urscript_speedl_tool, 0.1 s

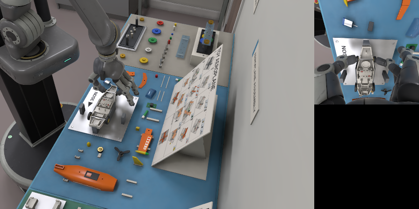R -126 834 800, 3 100 -1, 97 -4 -25, 50, tips 0 -39 163, 30 95 176, 0 35 162, -30 94 176. Base. Camera 887, 5 75 66, 100 -7 0

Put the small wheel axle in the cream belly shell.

speedl(in_tool([0.000, -0.004, 0.022, 0.00, 0.00, 0.00]), a=5)
rq_move(196)
set_thumb([0.000, 0.000, 0.000])
set_index([0.000, 0.000, 0.000])
set_middle([0.000, 0.000, 0.000])
set_ring([0.000, 0.000, 0.000])
set_base([0.000, 0.000, 0.00])
